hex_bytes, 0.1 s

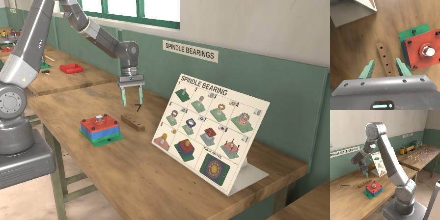R -149 458 1262, 5 99 -15, -93 -1 -38, 62. Base. Camera 576, -1 37 93, 100 2 0

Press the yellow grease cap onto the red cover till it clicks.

8866F98398108297A0700800800800
